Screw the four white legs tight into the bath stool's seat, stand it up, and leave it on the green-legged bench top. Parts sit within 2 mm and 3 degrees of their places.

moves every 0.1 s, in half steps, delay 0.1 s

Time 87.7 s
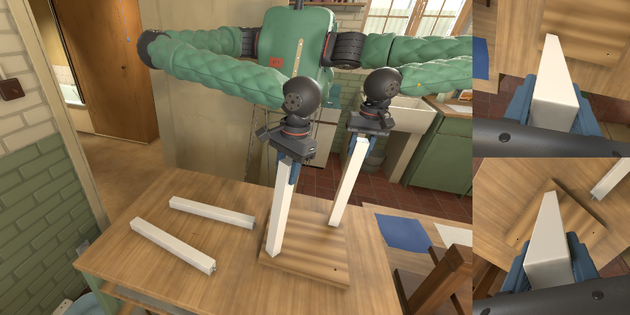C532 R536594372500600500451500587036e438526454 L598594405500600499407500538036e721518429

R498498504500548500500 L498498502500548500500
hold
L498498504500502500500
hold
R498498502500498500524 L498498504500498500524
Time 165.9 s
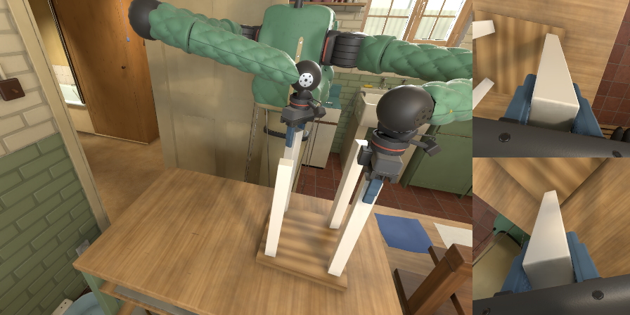C532 R551593420500600500421500439036e435505458 L581593356501600500464500407036e697531407

R500496504500612500500 L498496504500612502500e489502493
R500496502500612500500 L498496504500612502500
R498496502500610500500e506490497 L498496504500610500500
R498496502500608500500 L496496504500608500500
R498496504498602500500 L498496504500602500500e487500491
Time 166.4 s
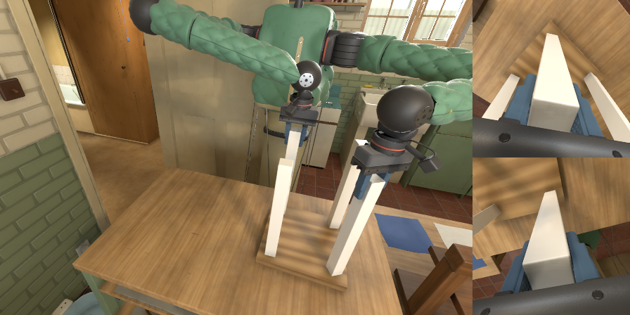C532 R551593420500600500410500543036e436501458 L581593356500600500400500490036e697531407

R500496504498572500500 L498496504500572500500
R498496502500534500500 L498496502500534500500
hold
hold
R498496504498498500524 L498496504500498500524
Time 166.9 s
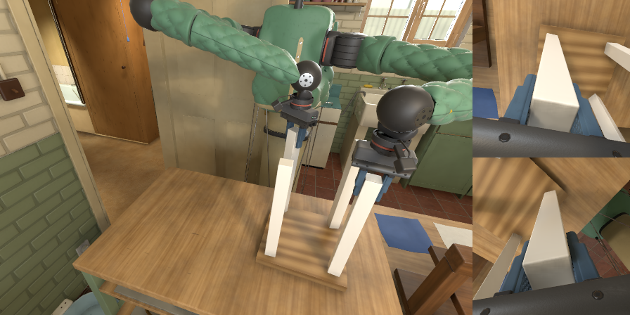C532 R551593420500600500443500582036e437499458 L581593356500600500409500541036e697531407

R498496504498492500500 L498496504500492500500
R498496502498482500500 L498496504500480500500
R500498504500456500500 L500496504500456500500
R500498504500430500500e499518494 L500498504500430500500
R500498504500408500500 L498498504500408500500
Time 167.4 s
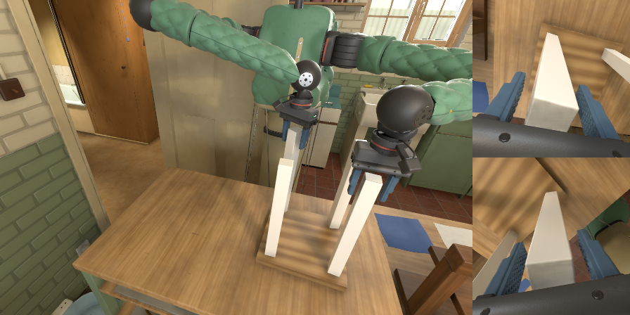C532 R551593420500600500431500572060e436500458 L581593356500600500403500526060e697531407

R500496504500394500500 L498496504500396500500e487502491
R498498504500388500500 L498496504500388500500
R498498504500388500500e499524494 L498494502500388500500
R498498504500386500500 L498496504500386500500
R498496502500390498500 L498496504500390500500
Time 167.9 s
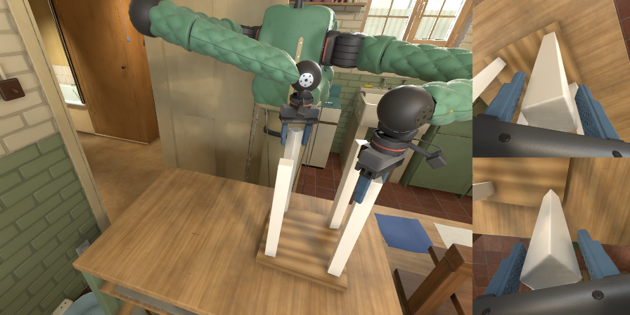C532 R551593420500600500401500487060e435504458 L581593356500600500422500438060e697531407

R498498504500386498500e500522496 L500498504500386500500e491504491
R498498504500386500500 L498496502500386500500
R500496504498388500500 L498496502500388500500
R500496504500388500500 L500498504500386500500e487504491
R498498502500388500500e500520496 L500496504500388500500
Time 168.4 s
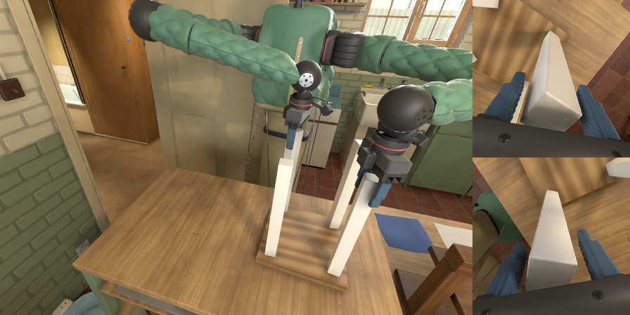C532 R551593420500600500458500409060e434507458 L581593356500600500510500401060e697532407

R498498502500386500500 L498494504500386500500
R498496504500388500500 L498496504500388500500
R498498504500388500500e502518496 L498498504500390500500
R498498504500388500500 L498496502500388500500
R498496504500388500500 L498496502500388500500e487506491
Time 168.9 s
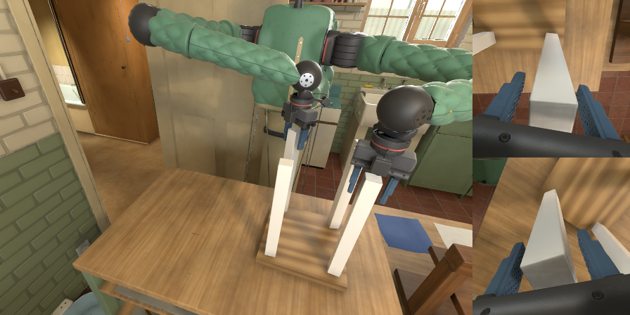C532 R551593420500600500555501417060e434510458 L581593356500600500590500457060e698532407

R500498504500388500500 L498496504500386500500
R500498502500386500500e502514496 L498496504500386500500e489502493
R498498502500386500500 L498498504500386500500
R498496502500390500500 L498496502500390500500
R498496504500400500500 L498496504500400500500e487504491
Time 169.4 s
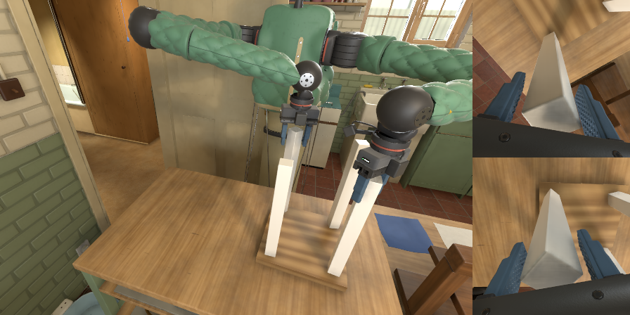C532 R551593420500600500600500502060e433512458 L581593356500600500585500553060e697532407

R500498504500418500460e504510496 L498496504500420500460
R500498504500454500460 L498496504500454500460
R500496504500484500460 L500496504500482500460
R498498504500498500460 L500498504500498500490
R498496504500514500490 L498498504500514500490
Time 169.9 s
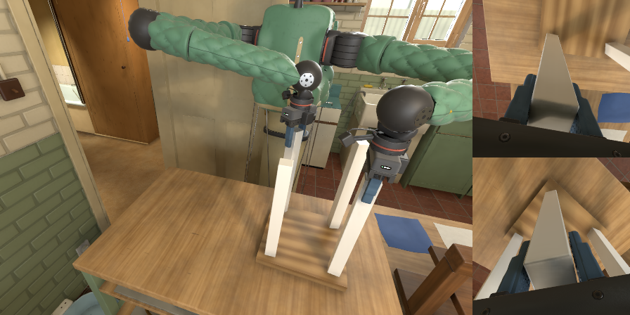C532 R551593420500600500582500557036e433513458 L581593356500600500541500591036e697532407

R498498502500548500490 L498498502500548500490
R498498502500580500490 L498498502500580500500
R498498504500600500500e508500495 L498498502500600500500
R498498504500608500500 L498498504500608500500
R498498504500614500500 L498498504500614500500e487500491
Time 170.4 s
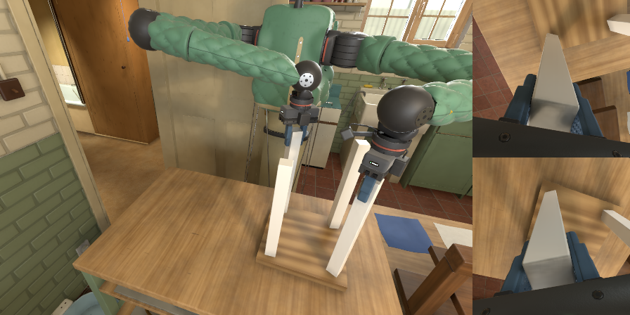C532 R551593420500600500599500511036e433512458 L581593356500600500579500561036e697533407

R498498504500614500500 L498498504498614500500
R498498504500612500500e510498495 L498498502500612500500
R498498502500612500500 L498498502500614500500
R498498502500614500500 L498498502498614500500e489502493
R498498504500614500500 L498498504498612500500
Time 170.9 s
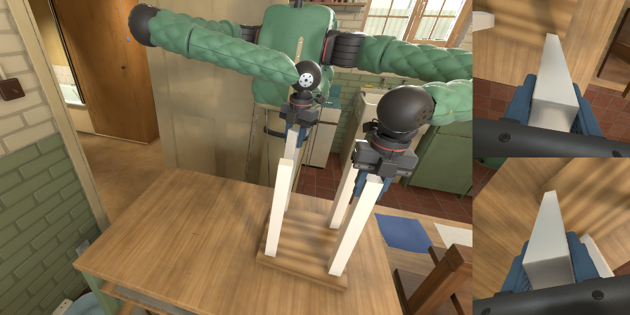C532 R551593420500600500562500421036e433510458 L581593356500600501593500464036e697532407

R500498504500614500500e512496495 L498498502498612500500
R500498504500614500500 L498498502498614500500e493502495
R500498502500612500500 L498498502500614500500
R498498502500612500500 L498498502498614502500
R498498502500612500500e508496495 L498498504498612502500e493500493
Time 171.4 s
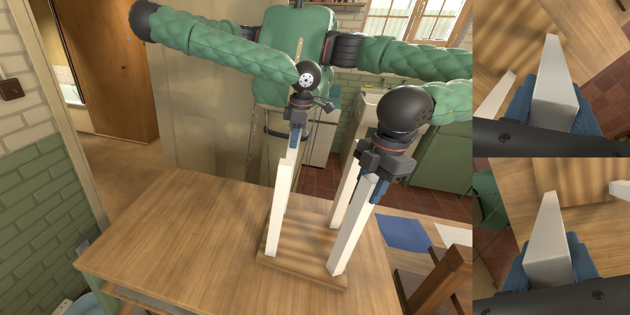C532 R551593420500600500475500403036e434507458 L581593356500600500529500404036e697532407

R498498504500614500500 L498498504498612502500
R500498504500612500500 L496498504500612500500
R500498502500612500500e508496495 L496498502500612500500e491504491
R498498502500612500500 L498498502500612502500
R498498502500614500500 L498498504500614502500
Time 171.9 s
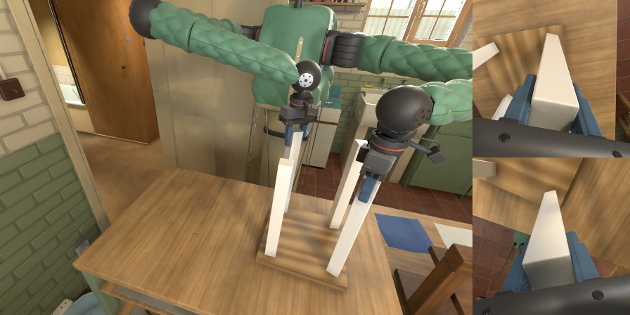C532 R551593420500600500402500479036e435504458 L581593356501600500427500432036e697532407

R500498504500612500500e506492497 L498498504500612502500e491502495
R498498502500612500500 L498498504500612500500
R498498502500602500500 L498498504500602500500
R498498502500578500500 L498498504500578500500
R500498504498540500500 L498498502500540500500
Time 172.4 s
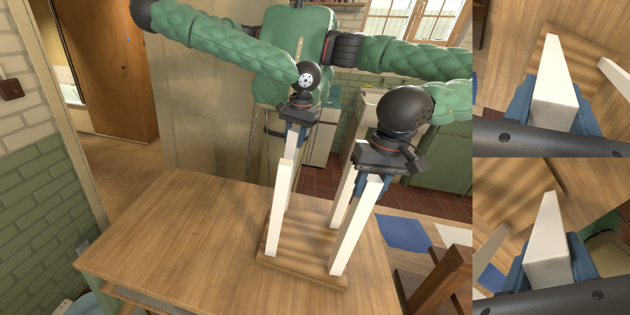C532 R551593420500600500429500571036e436500458 L581593356500600500403500524036e697531407

L498498504500514500500
R498498502 L498498504
hold
R498498502500496500524 L498498502500494500524
R498498502498490500500 L498498504500488500500
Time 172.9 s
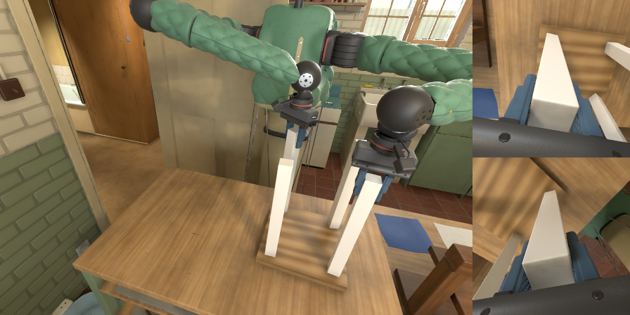C532 R551593420500600500443500582036e436500458 L581593356500600500409500542036e697532407

R498498504498472500500e502510496 L498498504500470500500e491498493
R498498504500444500500 L498496504500444500500
R500496504500420500500 L498494504500420500500
R500496504500400500500e499522494 L500496504500400500500
R500496504500394500500 L498496504500392500500
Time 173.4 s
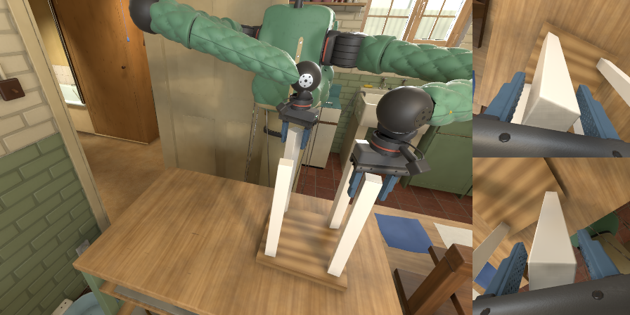C532 R551593420500600500417500555060e436501458 L581593356500600500400500505060e697531407

R498498504500388500500e503520494 L498496504500388500500e489502493
R498498504500388500500 L498496504500388500500
R498498504500386498500 L498494502500388500500
R498498504500388498500 L498496502500388500500e487504491
R498498502500390500500 L498498502500388500500
